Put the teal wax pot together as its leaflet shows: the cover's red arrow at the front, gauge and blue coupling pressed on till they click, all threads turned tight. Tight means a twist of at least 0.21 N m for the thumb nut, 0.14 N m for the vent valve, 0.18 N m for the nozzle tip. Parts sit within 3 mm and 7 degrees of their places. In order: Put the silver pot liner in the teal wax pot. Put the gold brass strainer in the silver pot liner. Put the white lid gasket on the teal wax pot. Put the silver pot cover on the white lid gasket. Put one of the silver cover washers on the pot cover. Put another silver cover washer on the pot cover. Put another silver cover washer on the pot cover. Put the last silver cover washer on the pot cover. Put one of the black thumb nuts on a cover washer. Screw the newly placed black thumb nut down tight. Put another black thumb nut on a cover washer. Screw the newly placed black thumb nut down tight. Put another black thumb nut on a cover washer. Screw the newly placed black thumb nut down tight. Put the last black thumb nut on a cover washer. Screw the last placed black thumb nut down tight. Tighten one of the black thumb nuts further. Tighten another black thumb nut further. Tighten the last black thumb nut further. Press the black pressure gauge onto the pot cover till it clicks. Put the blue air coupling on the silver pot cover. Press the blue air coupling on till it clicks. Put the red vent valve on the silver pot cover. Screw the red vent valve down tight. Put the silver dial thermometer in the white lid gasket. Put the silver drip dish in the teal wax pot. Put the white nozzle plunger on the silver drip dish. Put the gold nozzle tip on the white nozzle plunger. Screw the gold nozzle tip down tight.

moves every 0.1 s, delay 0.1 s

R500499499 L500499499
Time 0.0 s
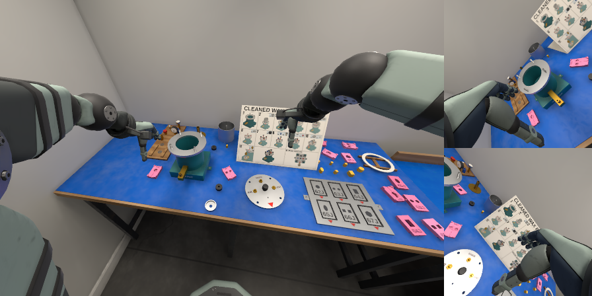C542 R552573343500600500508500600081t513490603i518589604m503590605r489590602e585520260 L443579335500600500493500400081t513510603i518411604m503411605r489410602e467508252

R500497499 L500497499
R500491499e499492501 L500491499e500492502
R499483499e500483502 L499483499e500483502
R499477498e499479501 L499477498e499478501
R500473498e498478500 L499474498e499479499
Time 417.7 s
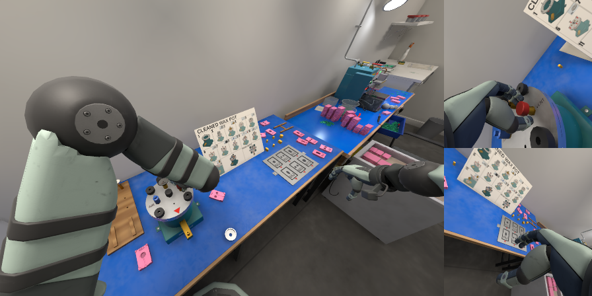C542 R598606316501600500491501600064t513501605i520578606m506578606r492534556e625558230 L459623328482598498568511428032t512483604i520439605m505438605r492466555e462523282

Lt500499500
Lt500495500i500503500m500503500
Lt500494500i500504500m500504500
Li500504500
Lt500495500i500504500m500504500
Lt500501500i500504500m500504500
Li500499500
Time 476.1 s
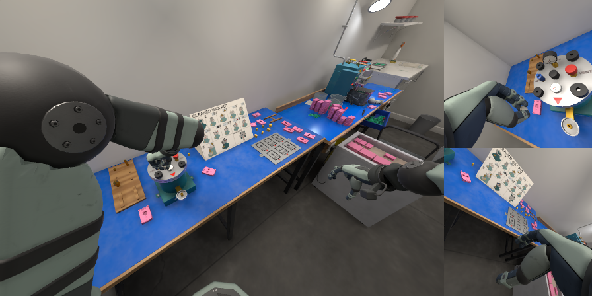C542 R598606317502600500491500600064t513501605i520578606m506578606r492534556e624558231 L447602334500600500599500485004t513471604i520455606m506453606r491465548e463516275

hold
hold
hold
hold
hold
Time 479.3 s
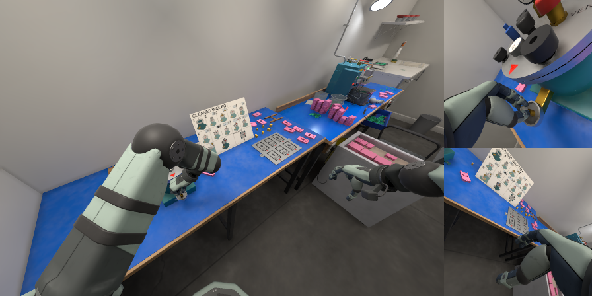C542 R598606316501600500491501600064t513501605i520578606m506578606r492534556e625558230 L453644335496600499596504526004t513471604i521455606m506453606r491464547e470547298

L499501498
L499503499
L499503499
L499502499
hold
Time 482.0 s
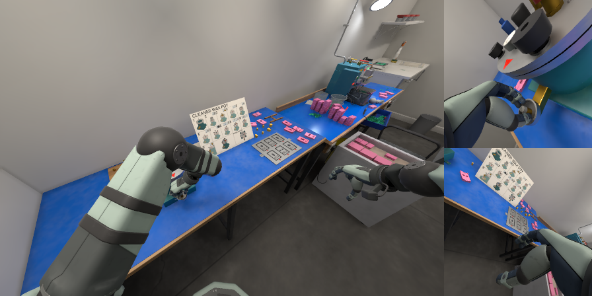C542 R598606316501600500491501600064t513501605i520578606m506578606r492534556e625558230 L454647334495600499596505526020t513478605i520446605m506445606r492466552e471549299

Lr500500502
hold
Lr500500501
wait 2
L499495499t500504500i500497501m500497500
L499490499t500507500i500493501m500493500
L499483499t500510500i500490500m500490499
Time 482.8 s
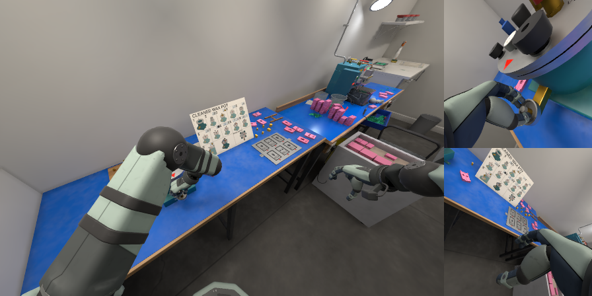C542 R598606316501600500491501600064t513501605i520578606m506578606r492534556e625558230 L454646334495600499596505526019t513476605i520445605m506445606r492466555e471549299

L498475498t500509500i500491500m500490500
L498467499
L496462500500501500500i500497500
L488459502500504500500t500502500
L478460505500507500500
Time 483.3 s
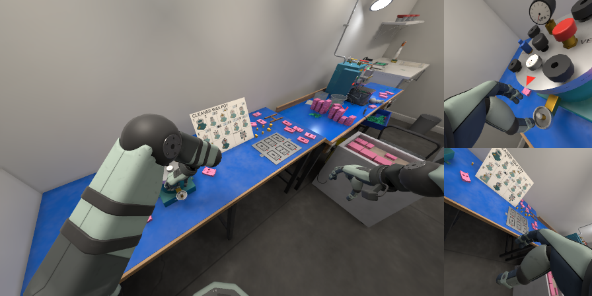C542 R598606316501600500491501600064t513501605i520578606m506578606r492534556e625558230 L453631335495600500597505525041t513487605i520434606m506433606r492466555e470538293

L467469508500510500500
L458478510500513500500
L452488512500515499500
L450496513500516499500
L450504513500516500500
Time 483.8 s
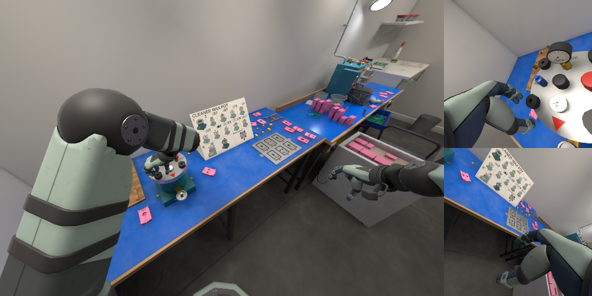C542 R598606316501600500491501600064t513501605i520578606m506578606r492534556e625558230 L434616340496600500600504505042t513488605i520433605m506433606r492466555e460527287

L451510513500515500500
L454517512500515499500
L455523511500514499500
L455526511500514500500
L456527511500514500500
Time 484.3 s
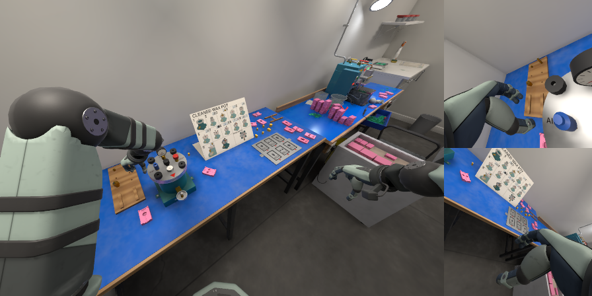C542 R598606316501600500491500600064t513501605i520578606m506578606r492534556e625559230 L408624347497600500597503476042t513488605i520433605m506433606r492466555e444529291

L456527511501514499500
L455527511501514499500
L455527511500513499500
L456527511500513499500
L456526511500514500500
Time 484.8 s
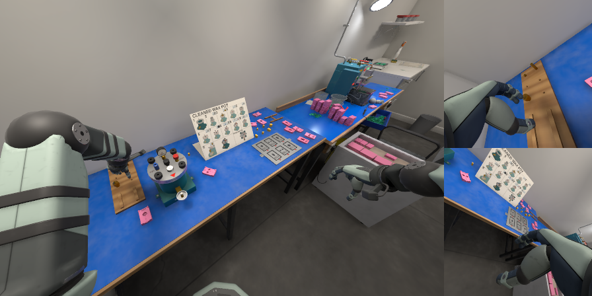C542 R598606316501600500491500600064t513501605i520578606m506578606r492534556e625559230 L384639353499600500587501451042t513488605i520433605m506433606r492466555e426541296

L457526511500514500500
L461526510501512499500
L466525507501510499500
L478519505500507500500
L490512503
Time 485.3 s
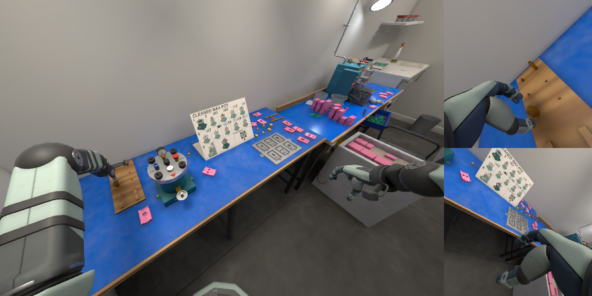C542 R598606316501600500491501600064t513501605i520578606m506578606r492534556e625559230 L363653359499600499572500431042t513488605i520433605m506433606r492466555e411560297

L497505501501501500500
hold
hold
hold
hold
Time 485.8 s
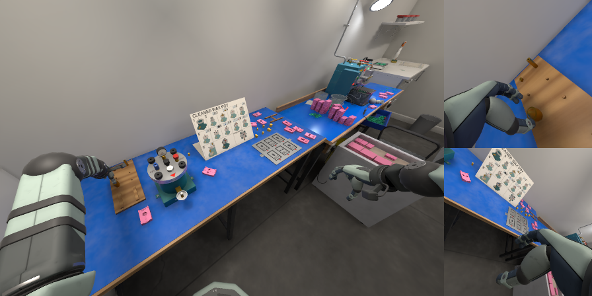C542 R598606316501600500491501600064t513501605i520578606m506578606r492534556e625559230 L360657360499600500570500429042t513488605i520433605m506433606r492466555e409565297

hold
L502499499
hold
hold
hold
L500503497
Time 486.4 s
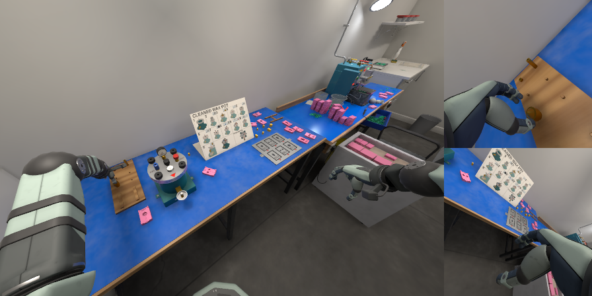C542 R598606316502600500491501600064t513501605i520578606m506578606r492534556e625559230 L360657360499600500570500429042t513488605i520433605m506433606r492466555e410564297

L500508497
L500514497
L500517498
L500515498
L500510499
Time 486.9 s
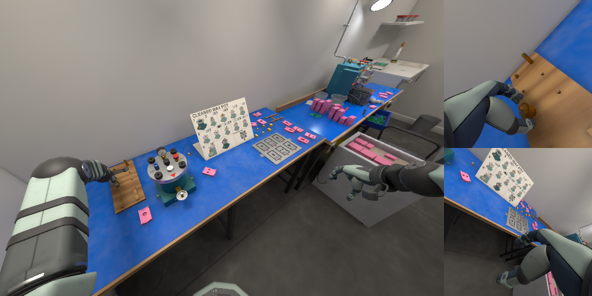C542 R598606316501600500491501600064t513501605i520578606m506578606r492534556e625559230 L360664360499600499570500429042t513488605i520433605m506433606r492466555e409569297

hold
hold
L501499499
hold
Lt500498500i500502500m500503500
Lt500494500i500505500m500506500
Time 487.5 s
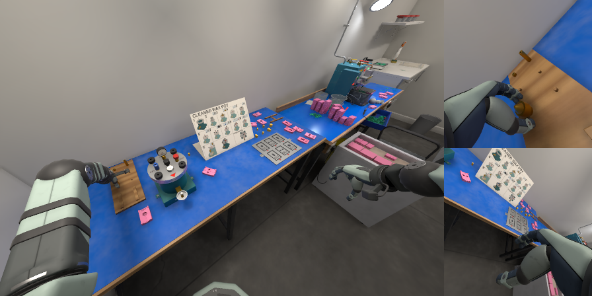C542 R598606316501600500491501600064t513501605i520578606m506578606r492534556e625559230 L360666360499600500570500429042t513488605i520433605m506433606r492466555e409571298

Li500505500
Lt500495500i500505500m500506500
Lt500495500i500506500m500506500
Lt500496500i500506500m500506500
Lt500495500i500506500m500506500
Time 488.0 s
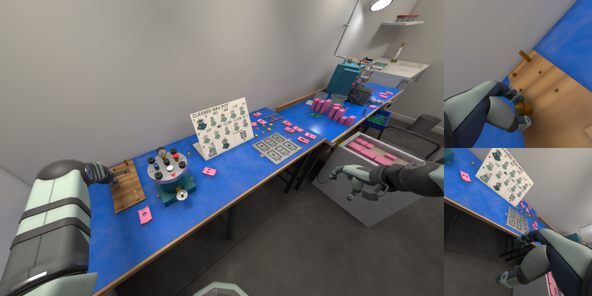C542 R598606316501600500491501600064t513501605i520578606m506578606r492534556e625559230 L360666360499600500570500429027t513481605i520441606m506442606r492466555e409571298

Lt500495500i500506500m500501500
Lt500495500i500506500m500500499
Lt500500499i500506500
Lt500495499i500503499m499505499
Lt501488497i499505498m499508498r500500498
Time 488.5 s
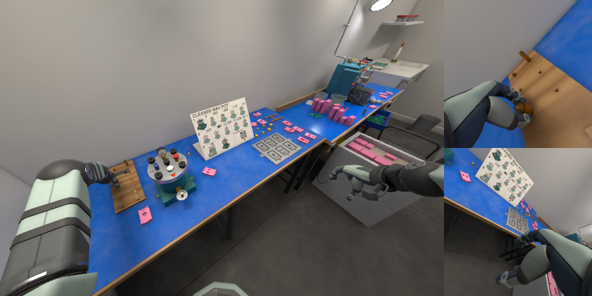C542 R598606316502600500491501600064t513501605i520578606m506578606r492534556e625559230 L360666360499600500570500429021t513479605i520447606m506444605r492466555e409571298

Lt502481495i498507497m499510497
Lm500508497r500500497
Li499508498m500509497
Lr500500498
Lr500500498
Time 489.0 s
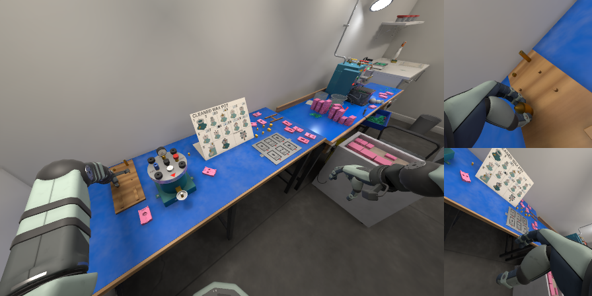C542 R598606316502600500491501600064t513501605i520578606m506578606r492534556e625559230 L360666360499600500570500429018t513477605i520448606m505446605r492466552e409571298

L500495499r500500498
L500491499
L502484498i498507497r500500498
L506478497500498500500
L516473496500495500500t501482494i498508497m500509496r500499498
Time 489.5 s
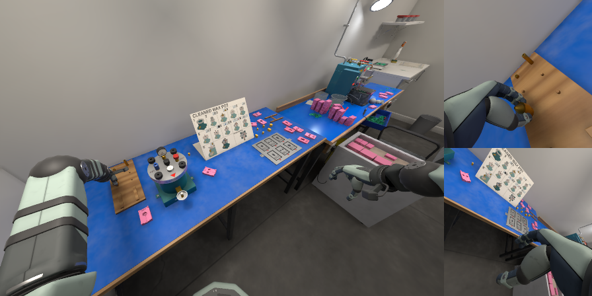C542 R598606316502600500491501600064t513501605i520578606m506578606r492534556e625559230 L361661359499600500570500429018t513477605i520448605m505446606r492466550e410568297

L526471493500493500500t501480493i499509497m500510496r500499498
L534469490500490500500
L540469488500488500500r500499499
L543469488499487500500t501481494r500499499
L543470488499487500500
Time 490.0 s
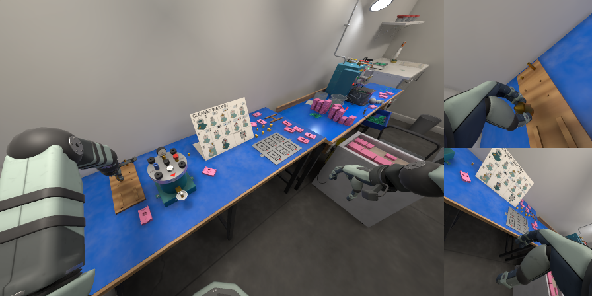C542 R598606316502600500491501600064t513501605i520578606m506578606r492534556e625559230 L377645355499600500582501443018t513477604i520448605m506446606r492465547e419548296

L543470487500486500500
L542471487500486500500
L542471488499487500500
L543470488499487500500
L542470488500486499500
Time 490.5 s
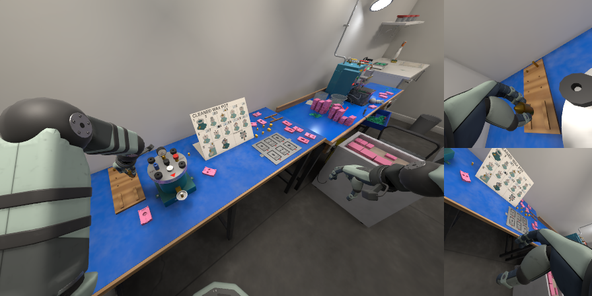C542 R598606316502600500491501600064t513501605i520578606m506578606r492534556e625559230 L401628349499600500594501466018t513477605i520448605m506446606r492464547e435533292

L542472488500486499500
L543474487500486500500
L545476487499486500500
L546483486499485499500t502481494m499511495r500499500
L547492486500484499500
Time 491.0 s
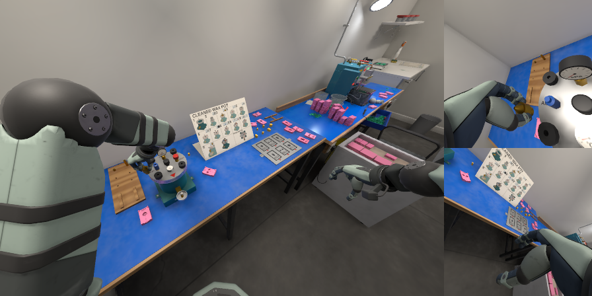C542 R598606316501600500491501600064t513501605i520578606m506578606r492534556e625559230 L425614342498600500600501492018t513477605i520448605m506446606r492464547e451524286

L546504487500485499500
L544515487499486499500
L538526488499488500500
L531535490500490500500
L523539492500492499500
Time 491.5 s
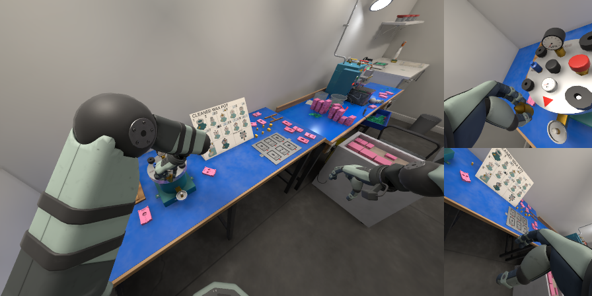C542 R598606316501600500491501600064t513501605i520578606m506578606r492534556e625558230 L448622336499600499598502518018t513477605i520448605m506446605r492463547e464529288

L515538494500494499500
L508529496
L503518498500499500500
L500508498
hold
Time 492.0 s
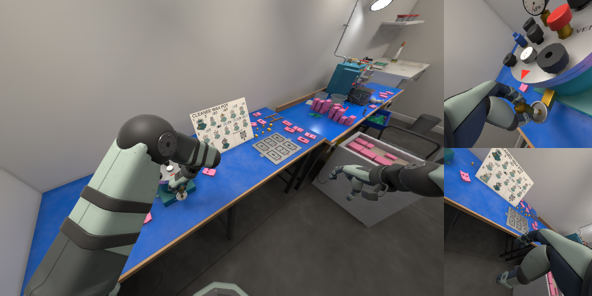C542 R598606316501600500491501600064t513501605i520578606m506578606r492534556e625558230 L455638334499600499597501526018t513477605i520448605m506446605r492463547e468541296

L499499499
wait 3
L498499499
L497499499
hold
hold
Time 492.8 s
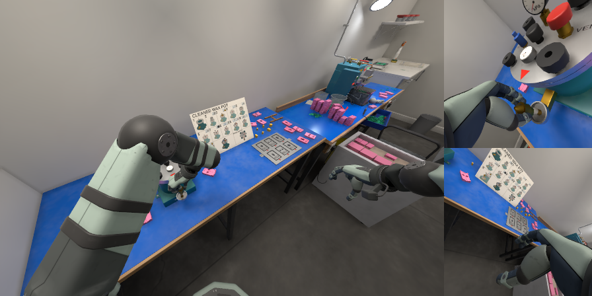C542 R598606316501600500491501600064t513501605i520578606m506578606r492534556e625558230 L454638334499600499597501526018t513477605i520448605m506446605r492463547e468541296

hold
L498501499499500499500
L497503500498500499500
L496505501498500499500
L497506501498500499500
L498506500
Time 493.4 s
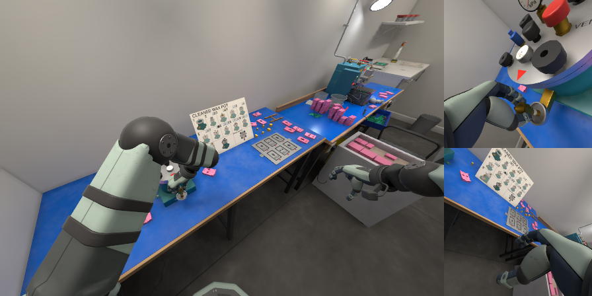C542 R598606316501600500491501600064t513501605i520578606m506578606r492534556e625558230 L453639335500600497597501525018t513477605i520448605m506446605r492463547e467543297

L498505499
L499504499
L499503499
hold
hold
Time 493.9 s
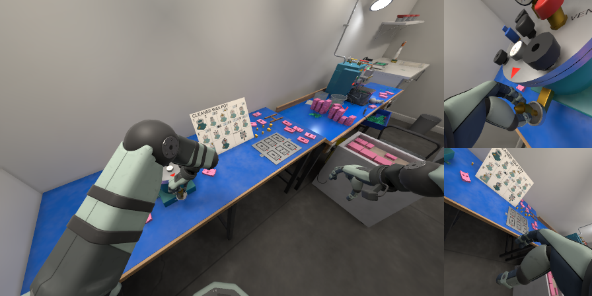C542 R598606316501600500491501600064t513501605i520578606m506578606r492534556e625559230 L453642335500600496597501525018t513477605i520448605m506446605r492463547e467545298

hold
L499502498
L499505498
L499507499
L499507499
L499505499
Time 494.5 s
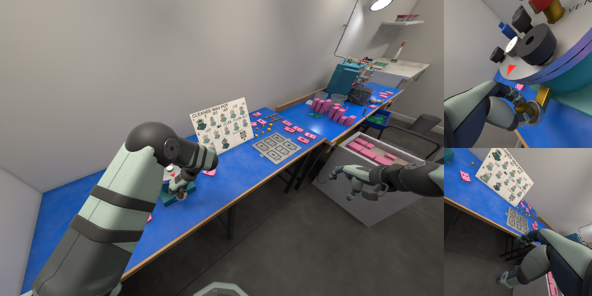C542 R598606316501600500491501600064t513501605i520578606m506578606r492534556e625558230 L453645335500600496597501525018t513477605i520448605m506446605r492463547e467547299

L499503499
hold
hold
hold
L500500498505500503500
L501500497510500506500
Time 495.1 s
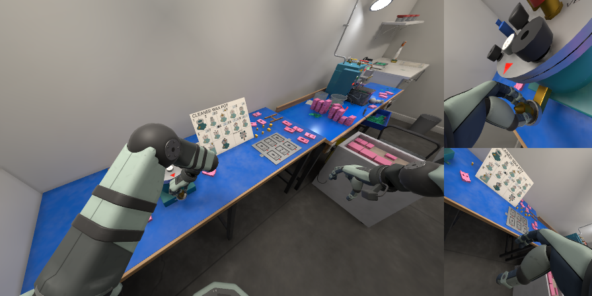C542 R598606316501600500491501600064t513501605i520578606m506578606r492534556e625558230 L453646335500600496597501525017t513477605i520448605m506446605r492463547e467548299

L501500497512500507500
L501500497511503507500
L501501497505521507500e508500497
L500501498499540507500e500494497
L500501499495548507500t499482494m499512495e491493500
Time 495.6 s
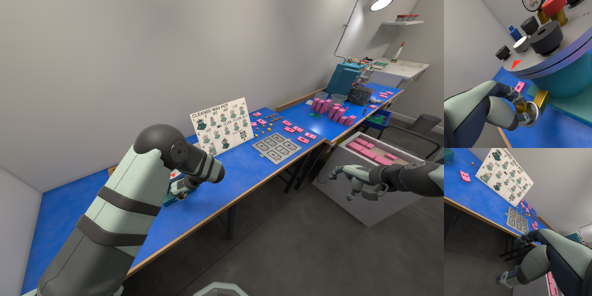C542 R598606316501600500491501600064t513501605i520578606m506578606r492534556e625558230 L454646334489598514599509513018t514477604i521447606m506446605r492463547e471547297

L500501499494551507500
L500501499495551507500
L500501498495550507500
L500501498495550507500e483490499
L499501498496548507500
